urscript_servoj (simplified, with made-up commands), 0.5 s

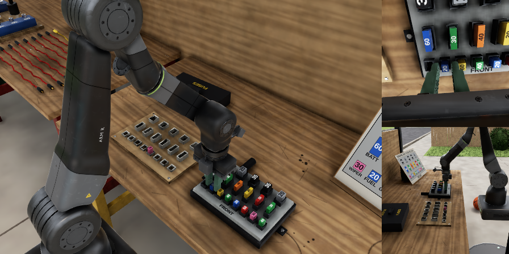R joints 6 29 107 0 43 -5, 430 -101 68, 0 0 -100, -1 -100 0, 20. Torso joints 449. Base. Camera -56 -493 795, 55 54 -64, 70 -72 -1
servoj([0.0966, 0.5136, 1.8747, 0.0003, 0.7532, -0.0900])
rq_move(209)
set_torso([0.449])
set_base([0.000, 0.000, 0.0000])

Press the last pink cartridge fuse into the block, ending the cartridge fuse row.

servoj([-0.0775, 0.4221, 1.8859, 0.0003, 0.8337, 0.0842])
set_base([0.000, 0.000, -0.0001])
